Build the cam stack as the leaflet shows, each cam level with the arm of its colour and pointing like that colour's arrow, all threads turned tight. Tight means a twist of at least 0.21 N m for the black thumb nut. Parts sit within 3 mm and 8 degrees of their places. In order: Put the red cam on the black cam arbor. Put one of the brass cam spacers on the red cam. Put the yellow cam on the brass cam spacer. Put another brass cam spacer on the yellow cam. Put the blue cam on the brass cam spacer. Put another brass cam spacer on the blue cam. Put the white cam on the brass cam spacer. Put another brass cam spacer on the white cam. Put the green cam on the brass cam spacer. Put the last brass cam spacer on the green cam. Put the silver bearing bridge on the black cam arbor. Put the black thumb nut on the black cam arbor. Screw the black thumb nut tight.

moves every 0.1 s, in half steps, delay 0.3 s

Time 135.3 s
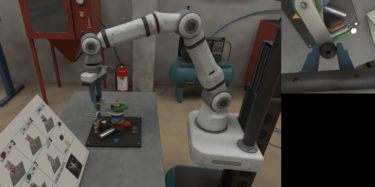C528 R454615441501600499464499407031e542540463

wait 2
R500498500500534500500
R500500500500572500500
R500498500500604500500
R500498500500618500500
R500498502500626498500
R502498502500628498500
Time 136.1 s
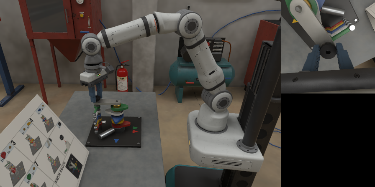C528 R454615441501600499437500422030e542540463

R502498502500630498500
R502500502500630498500
R502500502500628498500
R504500502500628496500
R504500502500630496500
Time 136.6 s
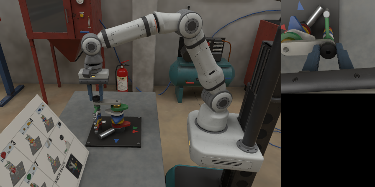C528 R454615441500600499405501530030e543540463

R504500502498630496500
R504500500498628498500
R504500500498628498500
R504500500498630498500
R504500500498630496500
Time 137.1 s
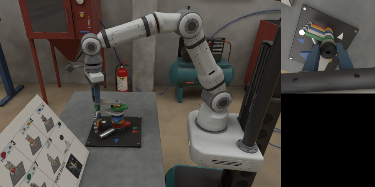C528 R453615441500600499474501596030e543540463

R504500498498628496500
R504500498500628498500
R504500498500630498500
R504500498500630498500
R504500498500628498500
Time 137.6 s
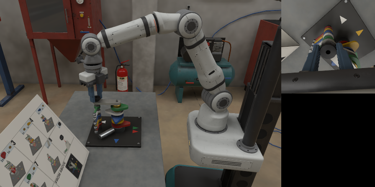C528 R453615441501600499581500558030e542540463

R502500498500628498500
R502500498498630498500
R502500498498628498500
R502500498498614498500
R502500498498588498510
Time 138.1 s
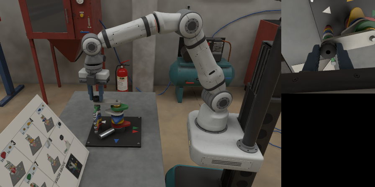C528 R454615441500600499593500463030e543540463

R502500498498524498509
R500498498500456498500
R500498500500404500500
R500500500500380502500
R500500502498372502500
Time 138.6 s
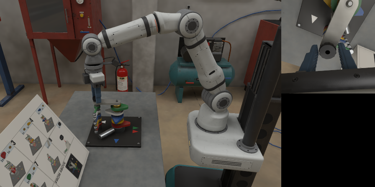C528 R454615441501600499559498420039e542540463

R500500502500372500500
R500500500500372500500
R500500498500370502500
R500498500500370502500
R500500500500372500500
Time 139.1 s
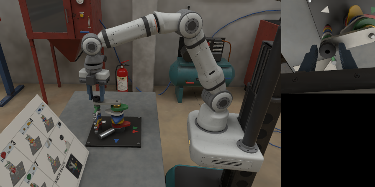C528 R454615441501600499600499502039e542540463

R500500500500372500500
R500500500500370500500
R502498500500370502500
R502500500500372502500
R500500500500372500500
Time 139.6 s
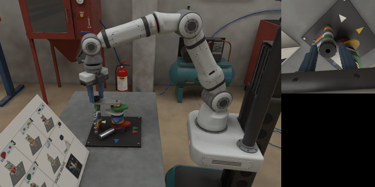C528 R454615441501600499543501590039e542540463

R500500500500372500500
R500500500500370500500
R500500500498370502500
R500498500500370502500
R500500502500372502500
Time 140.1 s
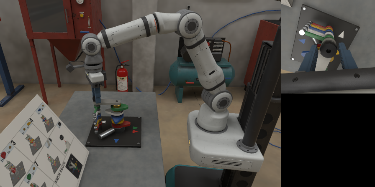C528 R454615441501600499438502579039e542540463

R502498500500372502500
R500500500500372500500
R500500500500370500500
R500500500500374502500
R500498500498386502500
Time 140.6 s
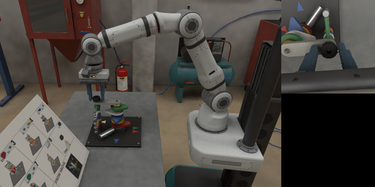C528 R454615441501600498402501480039e543540463

R500498500500406502485
R500500500500442500500
R500500500500476500500
hold
R500500500
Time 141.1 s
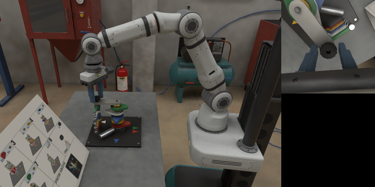C528 R454615441501600499460499408039e542540463

hold
R500500500500500500492
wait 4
R500502500
hold
hold
R500502500500536500500
R500502500500572500500
R500502500500604500500
R500502500500618498500
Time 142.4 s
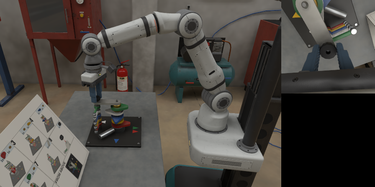C528 R454615441501600499463499407031e542540463

R500502502500628498500
R502502502500630498500
R502502502500630498500
R502502502500630496500
R502502502500630496500
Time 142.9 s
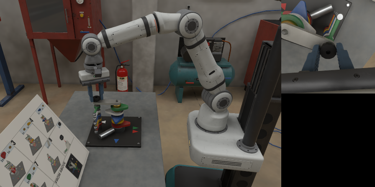C528 R454615441500600498401500486031e543540463

R504502502500628496500
R504502502500628496500
R504502502500630496500
R506502500498630496500
R506502500498630496500
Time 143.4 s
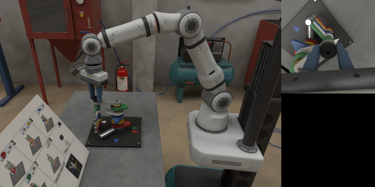C528 R453615441500600499434501575031e543540463

R506502500498630496500
R506502498498630498500
R506502498498630498500
R504502498498630498500
R502502500500630498500
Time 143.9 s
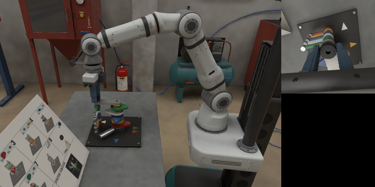C528 R453615441500600499549501587031e542540463

R498500502500454502500
R500498502500404502504
hold
hold
hold
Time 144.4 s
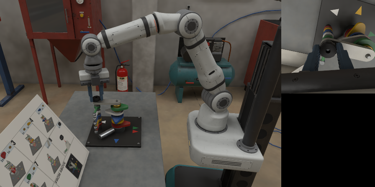C528 R454615441501600499584500554030e542540463

R500498500500516500504
R500498500500528500500
R500498500500524500500
hold
hold
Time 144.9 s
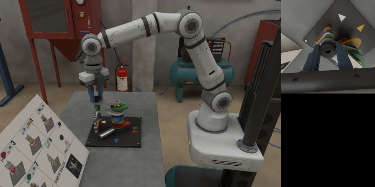C528 R454615441501600499572500569029e542540463

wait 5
R500496500
hold
hold
R500496500500516500500
R500496500500530500500
R500496500500526500500
hold
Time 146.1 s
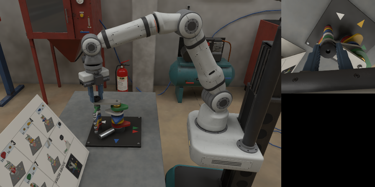C528 R454615441501600499578500563029e542540463

hold
R500496500500518500500
R500496500500530500500
R500496500500526500500
hold
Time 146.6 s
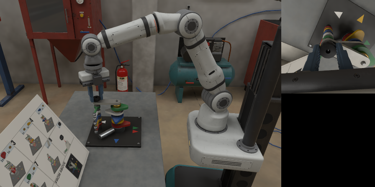C528 R454615441501600499585500552029e542540463

hold
hold
R502496500500502500515
hold
hold
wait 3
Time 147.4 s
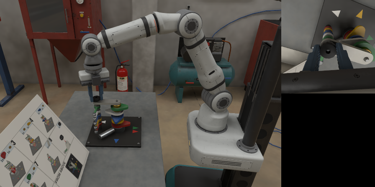C528 R454615441501600499591500540029e542540463

R500500500500502500500
hold
R500496500500500500503
R500488500
R502472500500500500510
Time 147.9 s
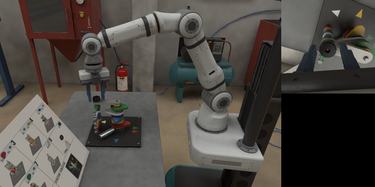C528 R454615441501600499592500539044e542540463

R506454500
R520438504500500500513
R538430509
R552428513500500500511
R560434513
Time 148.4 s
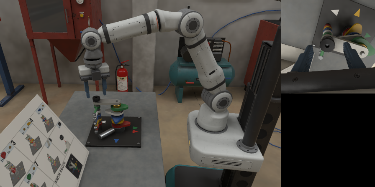C528 R455607441501600499592500540066e545538463

R554448511500500500503
R540464509
R522480504
R508492502
hold
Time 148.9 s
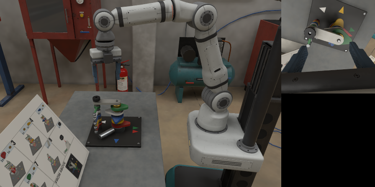C528 R468592444500600499592500540080e558532466

hold
hold
hold
hold
hold
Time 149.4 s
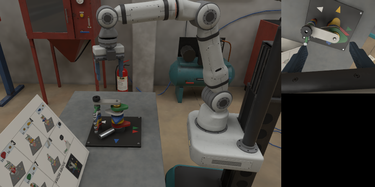C528 R469591444500600499592500540080e559532467

hold
hold
hold
hold
hold
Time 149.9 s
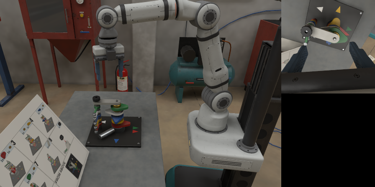C528 R469591444500600499592500540080e559532467

done
